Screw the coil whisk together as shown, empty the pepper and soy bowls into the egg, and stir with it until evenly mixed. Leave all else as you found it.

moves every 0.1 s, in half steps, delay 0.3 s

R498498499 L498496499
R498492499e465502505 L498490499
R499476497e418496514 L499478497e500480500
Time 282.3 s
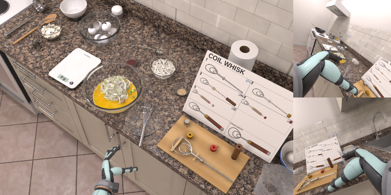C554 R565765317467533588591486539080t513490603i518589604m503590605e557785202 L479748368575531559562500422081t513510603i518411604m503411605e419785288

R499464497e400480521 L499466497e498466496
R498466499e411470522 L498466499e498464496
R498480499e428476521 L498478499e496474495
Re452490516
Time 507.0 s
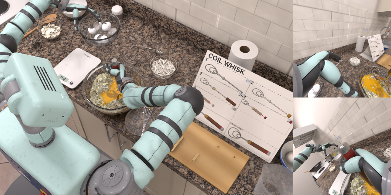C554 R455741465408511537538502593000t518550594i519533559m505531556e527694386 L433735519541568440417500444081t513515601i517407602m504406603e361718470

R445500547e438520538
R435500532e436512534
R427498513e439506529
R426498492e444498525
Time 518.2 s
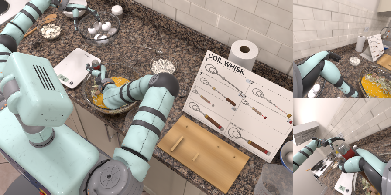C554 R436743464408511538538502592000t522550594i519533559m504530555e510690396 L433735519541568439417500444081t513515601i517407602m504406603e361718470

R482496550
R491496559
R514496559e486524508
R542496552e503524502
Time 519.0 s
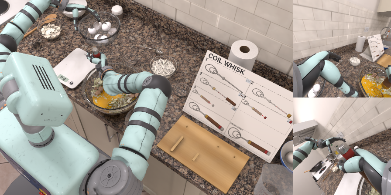C554 R436743481408511537537502593000t522550594i519533559m505530554e506696399 L433735519541568439417500444081t513515601i517407602m504406603e362718470

R555486446e553480468
R538490432e546476469
R515494423e536478474
R491492423e520478482 Le504498500
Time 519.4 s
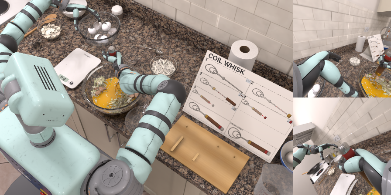C554 R452742480408511538538502592000t522550594i519533559m505530555e517695393 L433735519541568439417500444081t513515601i517407602m504406603e361718470

R464496435e496484500
R442500452e478494515
R428502477t504510494m501504498e458500529
R422504499t504510493m501505497e444508537
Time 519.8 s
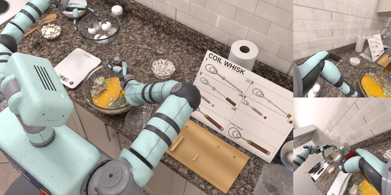C554 R456741465408511538539502592000t522550594i519533559m504531555e525690387 L433735519541568439417500444081t513515601i517407602m504406603e361718470

R430504524e441510537
R443506543e442516531
R461502558m501504495e453526526
R482498566m501503494e463530520
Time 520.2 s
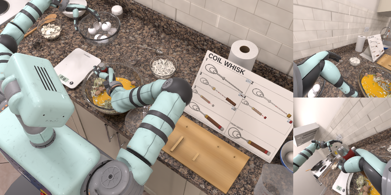C554 R441742460408512537538501593000t523550594i518533559m504532556e517690392 L433735519541568439417500444081t513515601i517407602m504406603e361718470

R511496564e482528511
R540494555e504524500
R563496532e526520492
R575496507e542512483
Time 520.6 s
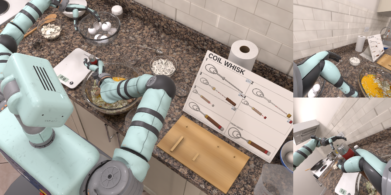C554 R433743470408512537537501593000t524551593i518533559m505532556e507694398 L433735519541568439417500444081t513515601i517407602m504406603e361718470

R577492480e555500474
R568488459e555486469
R549488443e552480466
R530488429e544480468
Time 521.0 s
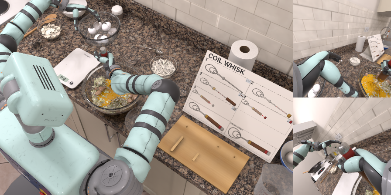C554 R444743480408512537538502593000t525551593i519533559m506531555e513698396 L433735519541568439417500444081t513515601i517407602m504406603e361718470

R503490423e526478478
R478490427e510480490
R453496442e489488507
R434496462t502509494m499503497e466492522 Le505496503
